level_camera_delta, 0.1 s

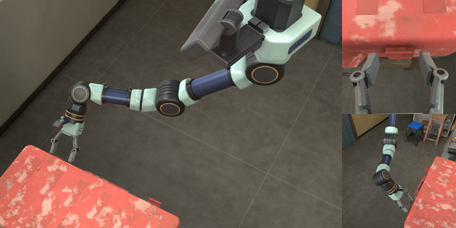R -341 1577 959, -31 71 -64, -90 1 44, 62. Base. Camera 1667, 2 81 59, 100 -2 0

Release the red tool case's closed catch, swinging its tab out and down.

R495501493500501500500 B500500500
